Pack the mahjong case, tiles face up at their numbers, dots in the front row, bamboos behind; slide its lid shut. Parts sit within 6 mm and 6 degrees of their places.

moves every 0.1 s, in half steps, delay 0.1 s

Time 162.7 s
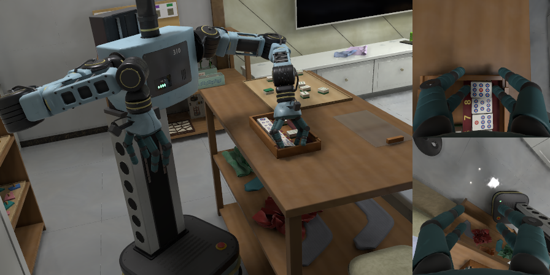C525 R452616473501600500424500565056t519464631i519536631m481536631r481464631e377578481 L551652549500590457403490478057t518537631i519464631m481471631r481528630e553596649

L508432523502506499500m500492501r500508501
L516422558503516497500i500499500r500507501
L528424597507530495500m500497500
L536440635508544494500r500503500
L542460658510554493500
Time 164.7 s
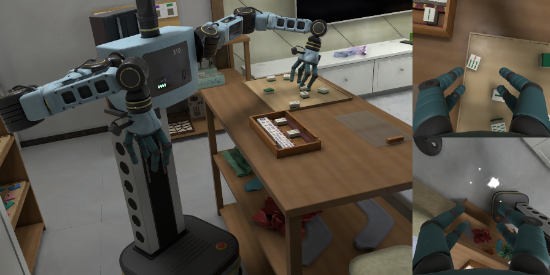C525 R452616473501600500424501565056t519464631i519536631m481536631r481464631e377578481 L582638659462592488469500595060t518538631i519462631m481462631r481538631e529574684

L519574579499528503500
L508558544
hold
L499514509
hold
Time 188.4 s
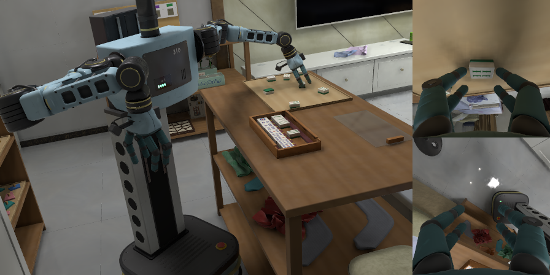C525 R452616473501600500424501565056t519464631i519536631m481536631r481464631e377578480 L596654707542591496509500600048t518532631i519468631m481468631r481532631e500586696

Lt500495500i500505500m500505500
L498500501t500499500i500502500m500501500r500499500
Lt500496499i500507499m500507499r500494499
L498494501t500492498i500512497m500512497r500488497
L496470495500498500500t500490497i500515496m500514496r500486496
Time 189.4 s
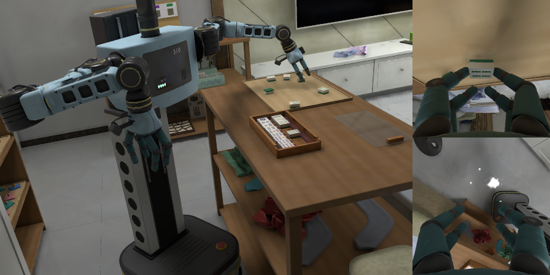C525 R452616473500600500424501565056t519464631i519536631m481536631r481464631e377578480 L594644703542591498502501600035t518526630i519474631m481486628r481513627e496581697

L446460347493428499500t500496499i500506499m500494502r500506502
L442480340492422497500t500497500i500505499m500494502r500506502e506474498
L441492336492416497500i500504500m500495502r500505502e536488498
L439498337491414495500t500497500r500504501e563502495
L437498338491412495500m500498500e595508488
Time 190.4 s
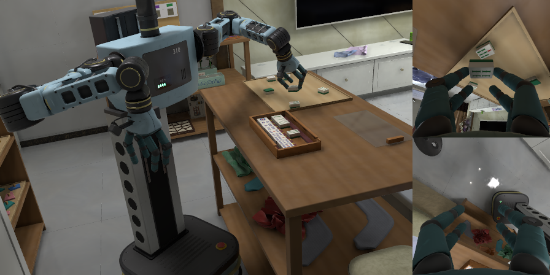C525 R452616473501600500424501565056t519464631i519536631m481536631r481464631e377578480 L572636645530590531415511551037t518526632i519473631m481477631r481523630e515578692

L433500328499416492500t500497499i500504499
L431504329499422494500i500506499m500501500r500499500
L432512331499428494500t500496499m500502500r500498500
L437524342500438496500t500495499i500508498m500504499r500496499
L450540373500454496500i500508498m500504499r500496499
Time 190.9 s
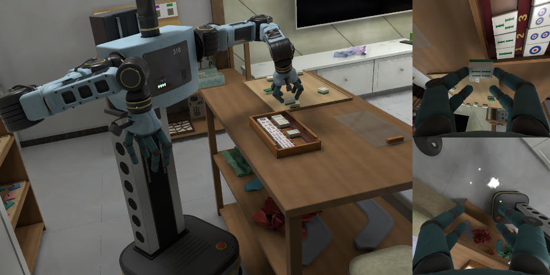C525 R452616473500600500424501565056t519464631i519536631m481536631r481464631e377578481 L560636613514590542401516500036t518526631i519473631m481477631r481523630e547582666

L463550409499470498500r500498499e539520398
L477542447t500496499i500506499m500499500r500501500e520514439
Lt500497499i500505499
Li500504500m500497501r500503501
Lt500498500
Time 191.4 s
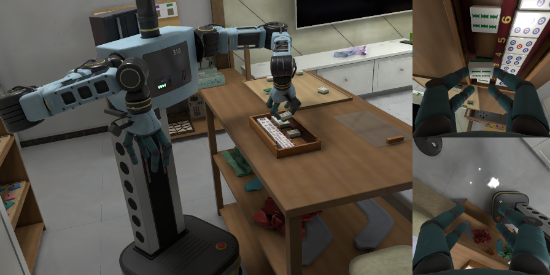C525 R452616473501600500424501565056t519464631i519536631m481536631r481464631e377578481 L553643596507589545404518479036t518526631i519474631m481480630r481520630e555586647

Lt500496499i500507499m500501500r500499500
Li500508498m500502499
Li500507498
Li500506499m500501500
Li500505499m500499500r500501500
hold
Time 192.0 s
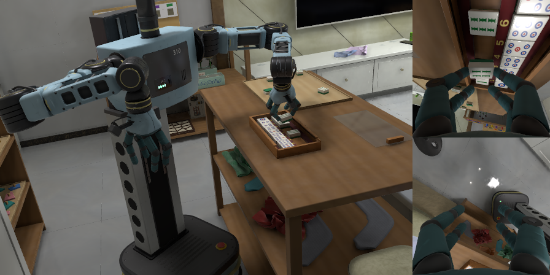C525 R452616473501600500424501565056t519464631i519536631m481536631r481464631e377578481 L553644595506589544404517479036t518526631i519474631m481480630r481521630e555586647

hold
Li500506498r500499500
L499500503t500495499i500508498m500502500r500498500
Li500509498m500503499r500497499
L500500504t500494499r500497499
Lt500495499r500498499
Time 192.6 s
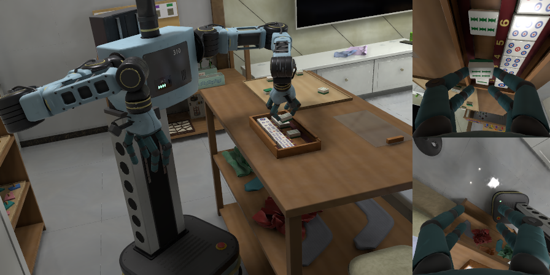C525 R452616473501600500424501565056t519464631i519536631m481536631r481464631e377578481 L553644595506589544404517479036t518526631i519474631m481480630r481520630e555586647

Li500507498m500500501r500501500
Lt500496500i500506499m500498501r500502501
Lt500497500i500505499m500497501r500503501
Lr500503501
L498502501t500498500i500504500m500497501r500503501
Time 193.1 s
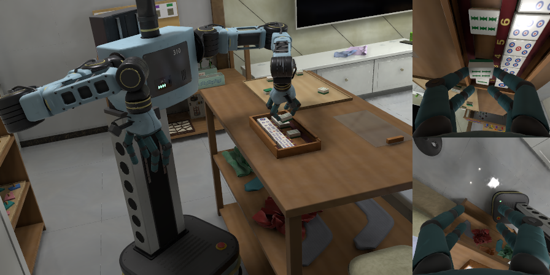C525 R452616473501600500424501565056t519464631i519536631m481536631r481464631e377578481 L553644596506589544404517479036t518526631i519474631m481480630r481520630e555586647

L501512497
L505524496502500499500i500503499m500497500r500502500
L505526496i500503499m500498500r500502500
L504524498
L500520500
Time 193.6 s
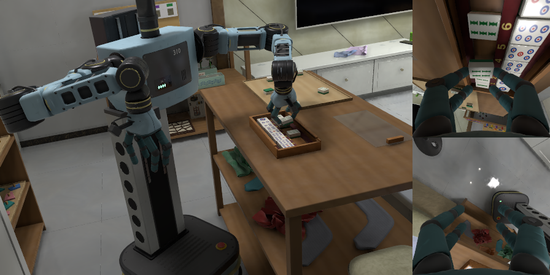C525 R452616473501600500424501565056t519464631i519536631m481536631r481464631e377578481 L554647595507589545404518479037t518526632i519473631m481476631r481523631e555587646

L500520500t500497499i500505499m500501500r500499500
L499520503t500496499i500506499m500503500r500497500
L499520503498500501500i500507499
L497516503497500503500
L495512504497500508500i500506499
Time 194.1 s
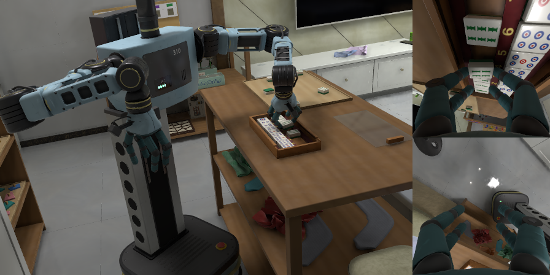C525 R452616473501600500424501565056t519464631i519536631m481536631r481464631e377578481 L554651595506589545404518479036t518526631i519473631m481479630r481521631e555588645

L499508507496500510500t500497499i500505499m500499500r500501500
L501506506497500512500i500504499m500498500
L501504506498500510500t500498499r500502500
Lt500498500m500498500r500502500
Li500505499m500499500r500501500
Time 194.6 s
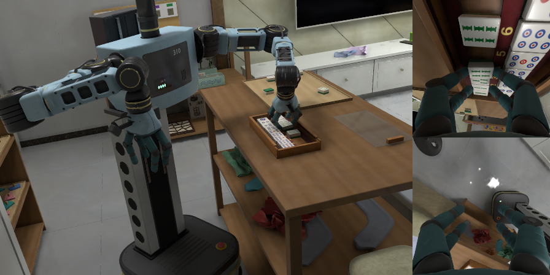C525 R452616473501600500424501565056t519464631i519536631m481536631r481464631e377578481 L554653596501590543403511479036t518526631i519473631m481478631r481522631e555589647

Lt500496499i500508498m500503499r500497499
Lt500495499i500510498m500505499r500495499
hold
Lt500497500i500506499m500501500r500499500
Lt500499500i500502500m500498500r500502500
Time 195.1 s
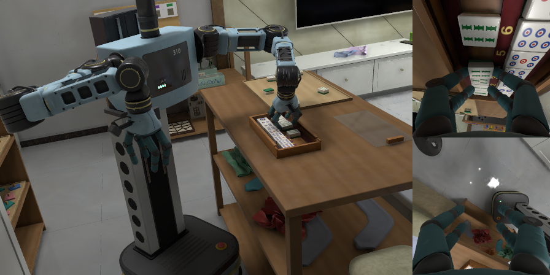C525 R452616473501600500424501565056t519464631i519536631m481536631r481464631e377578481 L554653596500590543403510479036t518525631i519473631m481481630r481519630e555589647

L499496503t500501500i500499500m500496500r500504500
L496488502t500504500i500497500m500494501r500506501
L495474504t500506500i500495500m500493501r500507501
L499454513t500508500i500493500m500490501r500510501
L504440535499498498500t500505500i500496499r500509500
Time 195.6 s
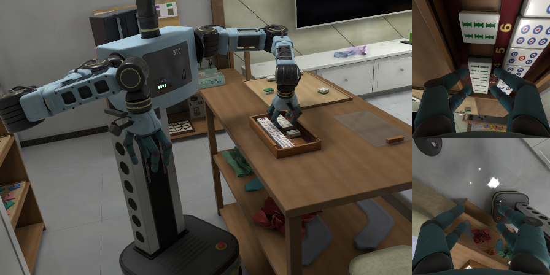C525 R452616473501600500424500565056t519464631i519536631m481536631r481464631e377578481 L553651596500590543403510479044t518530631i519470632m481475631r481525631e555588647

L515436576495492493500m500494500
L524442618492484486500m500496500r500504500
L531456654487478480500
L536470676485474474500
L536482687482470473500
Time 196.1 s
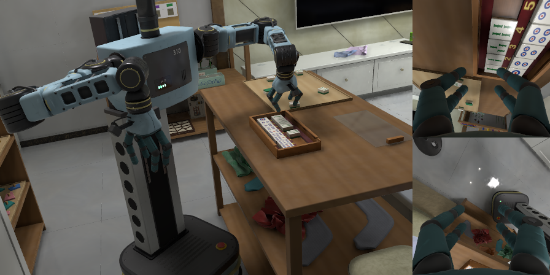C525 R452616473501600500424500565056t519464631i519536631m481536631r481464631e377578481 L557640614503592538406516471051t518534631i519467631m481467631r481533631e548583665

L538488690479466472500e317470648
L538490690477464471500e302478622
L537490693474462470500e296486592
L537492693473462468500e306494561
L536492696471460469500e322504537
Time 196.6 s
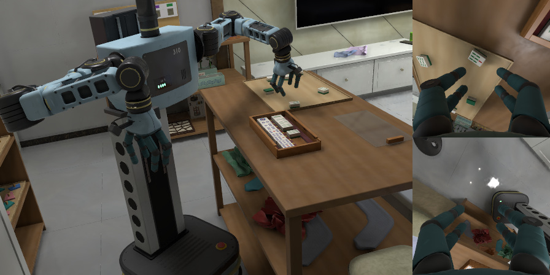C525 R452616473501600500424500565056t519464631i519536631m481536631r481464631e377578481 L566638649513596525419525447051t518534631i519467631m481467631r481533631e514578693

L537490698470460470500e351518518
L537490698469458472500e377528507
L535492698467458473500e410534499
L535494700466460476500e446538497
L535494700466460477500e477538497
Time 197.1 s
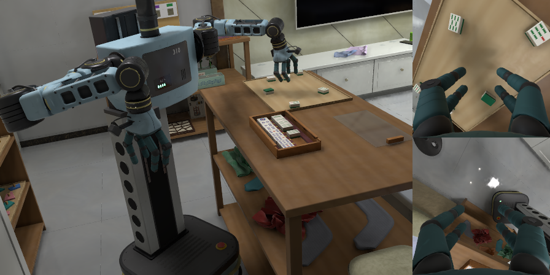C525 R452616473501600500424501565056t519464631i519536631m481536631r481464631e377578480 L574637685525596510441523423051t518534631i519467631m481467631r481533631e487581697

L535496700465462480500e513534499
L535502698466464482500e543536499
L536510696470466485500
L532530682472470486500
L530552661476474489500
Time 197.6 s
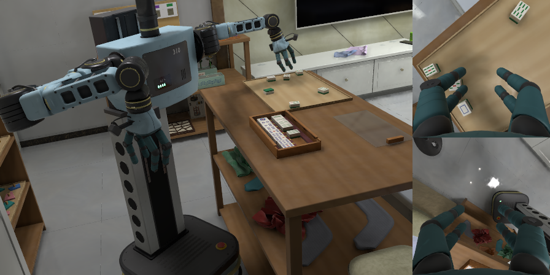C525 R452616473501600500424501565056t519464631i519536631m481536631r481464631e377578481 L581637722535593494463508408051t518534631i519467631m481467631r481533631e489587697

L521568620483480492500
L513572577491486495500
L507554541
hold
L501510506502498499500
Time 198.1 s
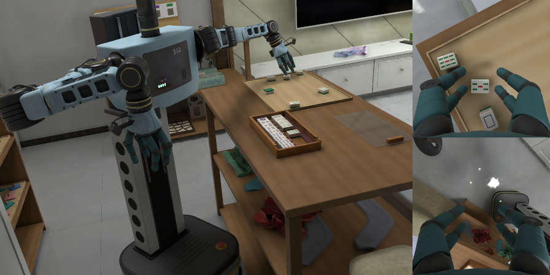C525 R452616473501600500424501565056t519464631i519536631m481536631r481464631e377578481 L584649741540591488473500404051t518534631i519467631m481467631r481533631e508592694

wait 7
L499498498
hold
hold
hold
L499510498499500498500t500498500i500503500m500504500r500496500
L498522496t500494499i500509499m500509499r500491499
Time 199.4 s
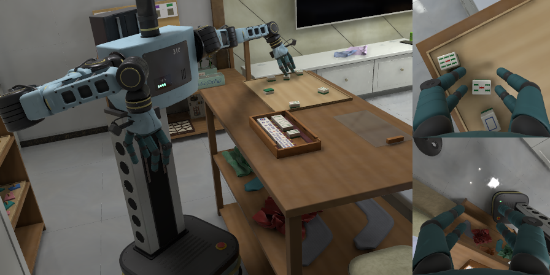C525 R452616473501600500424501565056t519464631i519536631m481536631r481464631e377578480 L585649741540591489474500404051t518534631i519467631m481467631r481533631e509592693

L498526496t500498500i500503500m500503500r500497500
L498524496t500501500i500499500m500498500r500502500
Li500496501
hold
hold
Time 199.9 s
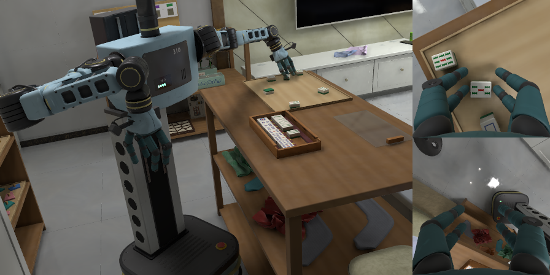C525 R452616473501600500424501565056t519464631i519536631m481536631r481464631e377578480 L585654741541591489474500404046t518532631i519469631m481469631r481531631e509594693

hold
L498500501t500495500i500505500m500505500r500495500
hold
Li500505500
Lt500496500i500505500m500505500r500495500
Li500505499
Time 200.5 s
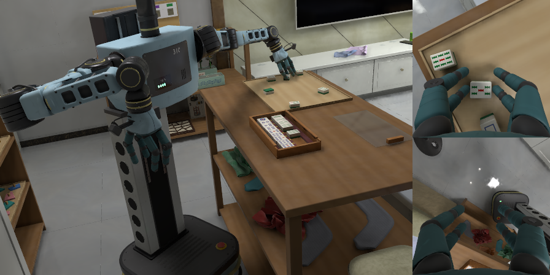C525 R452616473501600500424501565056t519464631i519536631m481536631r481464631e377578480 L585654741541591489473500404040t518528631i519472631m481472631r481528631e510595693

L497494499t500494499i500510498m500509498r500491498
L498468494500502500500t500493498i500512497m500513497r500487497
L496440485t500494498i500510497
L492414451500510500500t500502501i500495501m500501500r500499500
L485402413502516499500m500501500
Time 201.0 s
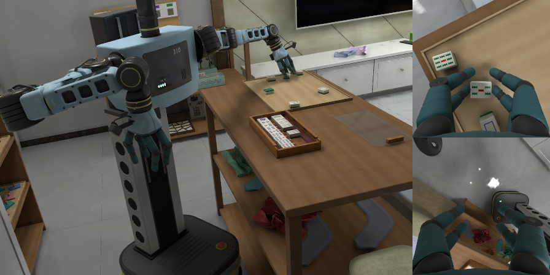C525 R452616473500600500424501565056t519464631i519536631m481536631r481464631e377578480 L585651740541591489473500404020t518520629i519484629m481474631r481526631e508593693

L477414371504524498500m500502500r500498500
L470434339504528498500m500503500r500497500
L468460318504532498500
L466480308503536497500m500504500r500496500
L464492304503538497500
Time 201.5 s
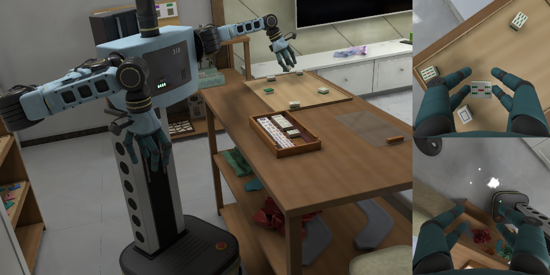C525 R452616473500600500424501565056t519464631i519536631m481536631r481464631e377578480 L581636718540591486460503408032t518524631i519476631m481473631r481527631e489590697

L466496304503542497500e447466499
Re498502501 L466498304503544497500m500505499r500495499e466404502
L464500304501544497500e486386502
L463502302501544497500
L461504301501544497500m500506499
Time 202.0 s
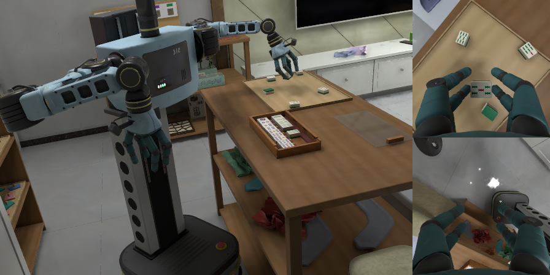C525 R452616473501600500424501565056t519464631i519536631m481536631r481464631e377578480 L575635681538591480438509422032t518524631i519476631m481474632r481526632e479581697

L462502303500544496500r500494499
L462502305500546496500e550488505
L463500307500544496500m500506498e570498505
L463500307500544496500m500507498r500493498e596504500
L466500308500542496500e619508495
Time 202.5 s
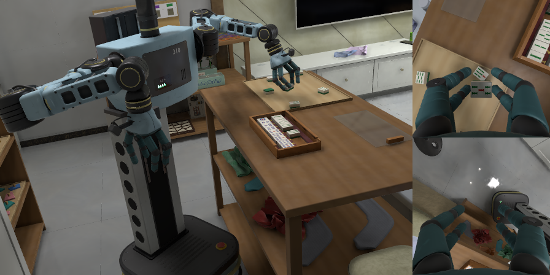C525 R452616473501600500424501565056t519464631i519536631m481536631r481464631e377578480 L568635644533590472419512443032t518524631i519476631m481474632r481526632e485573697

L472500333500536496500
L480498387
L489498439m500507498r500492498
L494498476497506499500
Lm500508498
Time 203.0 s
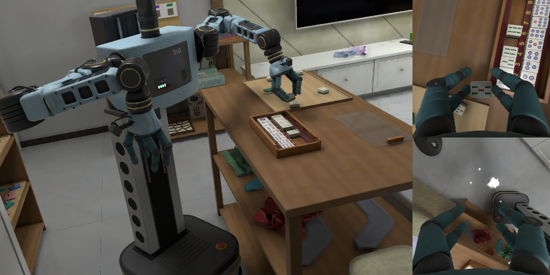C525 R452616473500600500424500565056t519464631i519536631m481536631r481464631e377578480 L563635616529590467409514460032t518524631i519476631m481474631r481526631e503574696

Lr500492498
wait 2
Lm500509498r500491498
hold
L498498501
L499498498 B499501500
L499498494m500510498 B498502500
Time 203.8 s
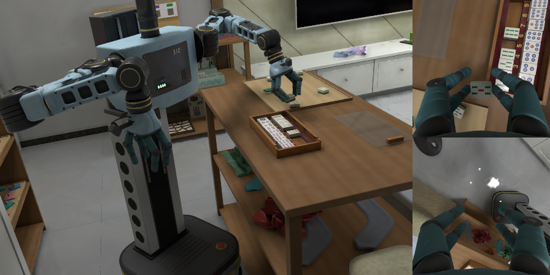C525 R452616473501600500424501565056t519464631i519536631m481536631r481464631e377578480 L563635615528590466409514461032t518524631i519476631m481474631r481526631e504574695

L501500491r500490498 B496503500
L502500488 B495503500
L503500486 B494504500
L503498481m500510498 B494505500
L504498479 B492506500
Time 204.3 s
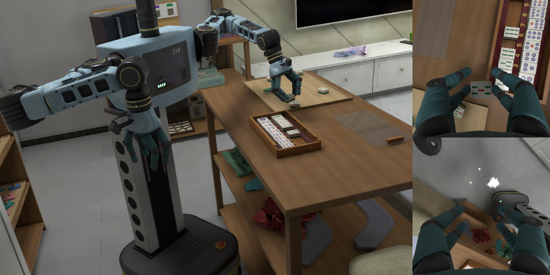C525 R451616475501600500424501565056t519464631i519536631m481536631r481464631e377578483 L563635615528590466409514461032t518524631i519476631m481474631r481526631e506574697

L505500476m500511498r500489497 B491506500
L506498473 B491506499
L504498470 B490507499
L507498465m500511497 B489508500
L506500463r500489497 B488509500
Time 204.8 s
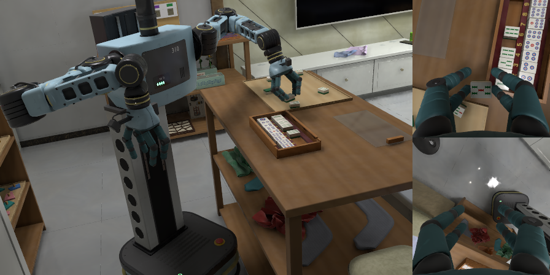C525 R450616481501600500424501565056t519464631i519536631m481536631r481464631e375578488 L563635616528590466409514462032t518524631i519476631m481474632r481526631e511575701

L506500463 B488509500
L509498459m500512497r500488497 B487509500
L509498459 B487509500
L508498457 B486510499
L510498457 B486510499
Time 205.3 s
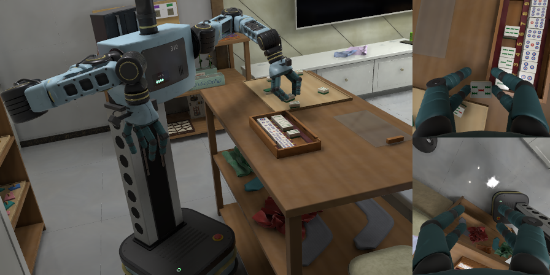C525 R448616489501600500424501565056t519464631i519536631m481536631r481464631e373578496 L563635616528590466409514462032t518524631i519476631m481474631r481526631e518576705

L509498455 B486510500
L509498455 B486510500
L508500453m500513496r500487497 B485511500
L509500455 B485511499
L507498456 B486510500
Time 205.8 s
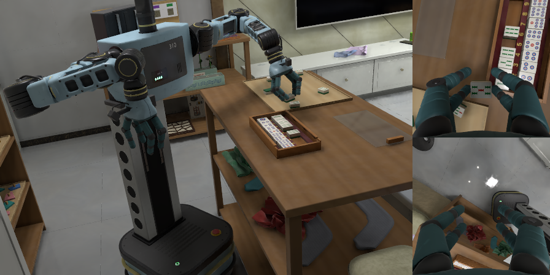C525 R446616497501600500424500565056t519464631i519536631m481536631r481464631e371578505 L563635616528590466409514462032t518524631i519476631m481474631r481526631e525578708

L510498457 B486510500
L509498455 B487510500
L507498456 B487510499
L507498460r500486496 B487509499
L507498460 B487509500
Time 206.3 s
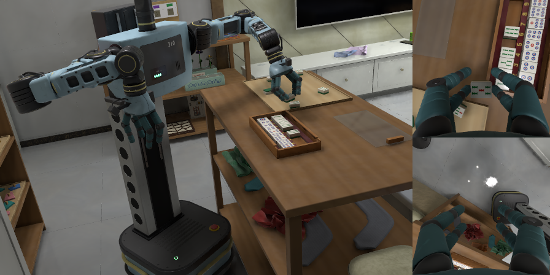C525 R444616506501600500425501566056t519464631i519536631m481536631r481464631e369578514 L563635616528590466409514462032t518524631i519476631m481475631r481526631e532580709

L506498463 B489508500
L507498465m500513496 B490508500
L507500466r500485496 B490507500
L506500469 B490507500
L503498472 B491506499
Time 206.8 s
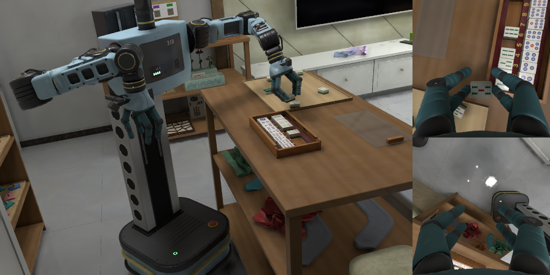C525 R442616513501600500425500566056t519464631i519536631m481536631r481464631e368578521 L563635615528590466409514462032t518524631i519476631m481475631r481526631e536582710

L503498477m500514496 B493505499
L504498479 B494504500
L503498481 B495504500
L502498484 B496503500
L501498491r500484496 B497502500
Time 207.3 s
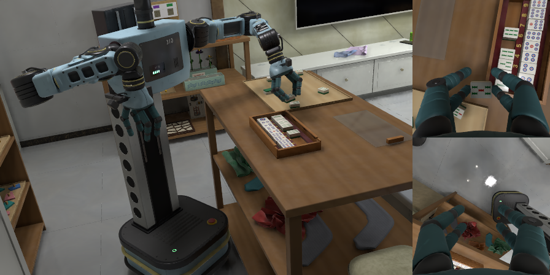C525 R441616518501600500425500566056t519464631i519536631m481536631r481464631e367578526 L563635615528590466409514462032t518524631i519476631m481475631r481526631e538583709

L501500493 B497502500
hold
Lm500515496
L498498501
hold
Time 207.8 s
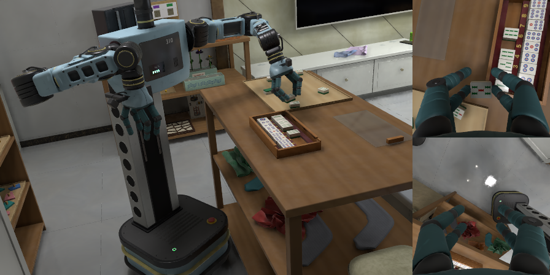C525 R441616519501600500425501566056t519464631i519536631m481536631r481464631e366578527 L563635615528590466409514462032t518524631i519476631m481474631r481525631e538583709

hold
hold
Lr500484495
hold
Lm500516496r500483495
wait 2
L493500475
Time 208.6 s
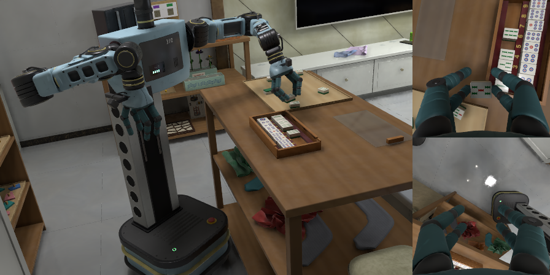C525 R441616519501600500425501566056t519464631i519536631m481536631r481464631e366578527 L563635614528590466409514462032t518524631i519476631m481474631r481525631e538583709

L490500446500502500500
L481502406501510497500
L477506375501518497500
L473516359502526495500m500517496
L470528358500528496500r500483495
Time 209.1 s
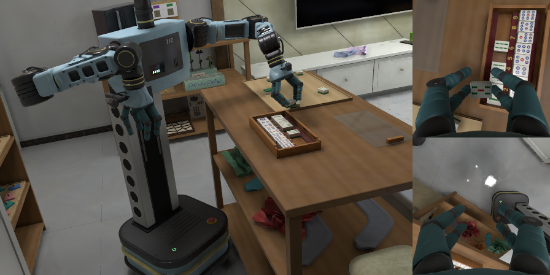C525 R441616519501600500425501566056t519464631i519536631m481536631r481464631e366578527 L561636600527590465407515467032t518524631i519476631m481474631r481525631e543586699

L473542385500522496500e518522390
L481548419498514496500
L489538455498508496500m500517495
L494524481
Lr500482495
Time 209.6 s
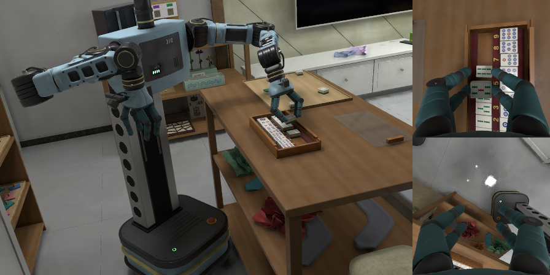C525 R441616519501600500425501566056t519464631i519536631m481536631r481464631e366578527 L557644582524590463404517478032t518524631i519476631m481474632r481525631e547590679

hold
hold
Lm500518494
hold
hold
hold
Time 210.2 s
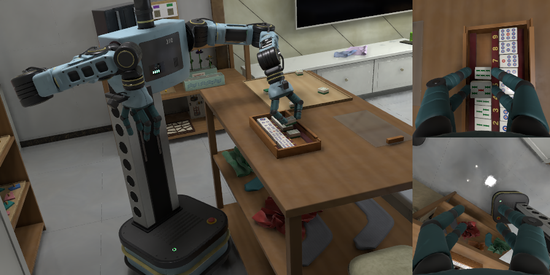C525 R441616519501600500425501566056t519464631i519536631m481536631r481464631e366578527 L557644581525589462404518479032t518524631i519476631m481475631r481525631e547591679

Lr500482494
L502498504
Lr500481494
hold
Lm500518494
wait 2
L504512498520496517500
L507524495540494533500
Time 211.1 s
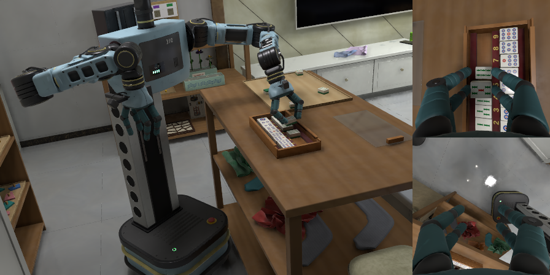C525 R441616519501600500425501566056t519464631i519536631m481536631r481464631e366578527 L557644581525589462404518479032t518524631i519476631m481475631r481525631e547591679

L507530491548494540500
L504528490542496537500
L501520493526498526500m500519493
L500512496513498516500
L500506496
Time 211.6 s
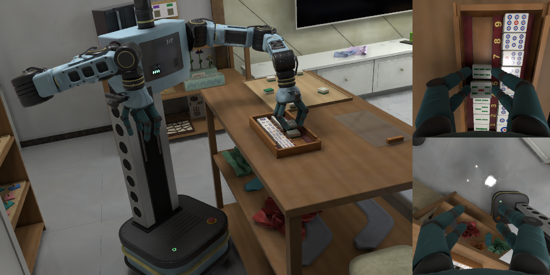C525 R441616519501600500425500566056t519464631i519536631m481536631r481464631e366578527 L558650580506599486402503478032t518524631i519476631m481475631r481525631e546591665

L502504495498500501500r500480493
L500500500477500488500
L495500509459502474500
L491500515454504463500m500519494
L487502516459504461500
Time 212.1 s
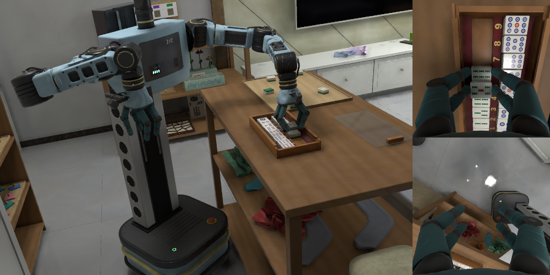C525 R441616519501600500425500566056t519464631i519536631m481536631r481464631e366578527 L558651579508598480403503478032t518524631i519476631m481475631r481525631e546592667

L488506512474504470500
L490510507
L493510503494502496500e499500509
L495508504495500504500m500520494e501496506
L500504504496500510500
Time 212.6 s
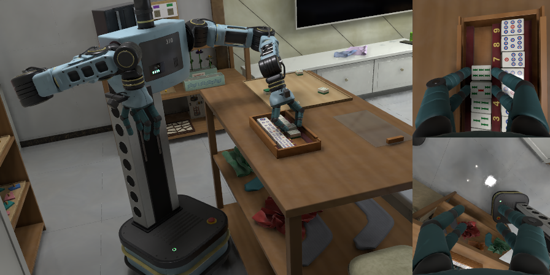C525 R441616519501600500425500566056t519464631i519536631m481536631r481464631e366578527 L557652581524590463404516478032t518524631i519476631m481475631r481525631e546594678

L502504506495500513500
hold
L501502502499500507500
hold
L499500503m500521494
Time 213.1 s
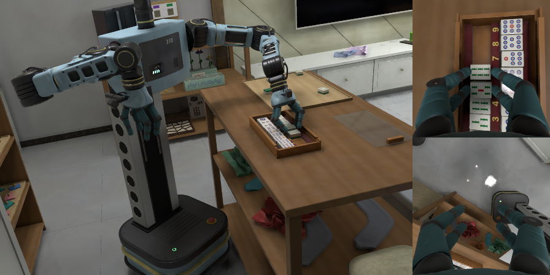C525 R441616519501600500425501566056t519464631i519536631m481536631r481464631e366578527 L557653581518590461403510478032t518524631i519476631m481474631r481525631e547593679

hold
hold
L499498503t500513500i500487500m500509497r500493497
Lt500514500i500486500m500505497r500497498
Lm500503498r500499498
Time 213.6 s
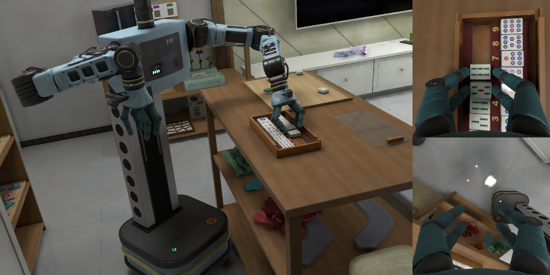C525 R441616519501600500425501566056t519464631i519536631m481536631r481464631e366578527 L557653581517590461403509478043t518530631i519471631m481474631r481526631e547593679

Li500494500m500501498r500500499
Lm500499499r500502499
L498496501i500498500m500497500r500504500
L496486502i500497500m500495500r500505500
L496472502m500492501r500507501
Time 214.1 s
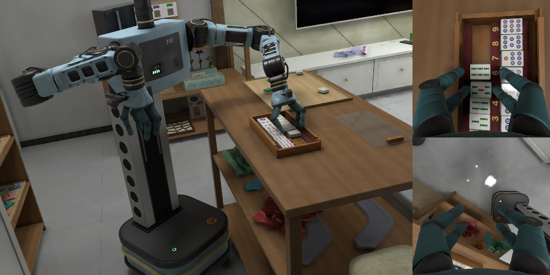C525 R441616519501600500425501566056t519464631i519536631m481536631r481464631e366578527 L557653581518590461403509478058t518538631i519463631m481472630r481529630e547593679

L497452508i500499500m500491501r500508501
L502436521r500507501
L512426554499504503500r500505501
L523424590499508503500
L533438627501514506500
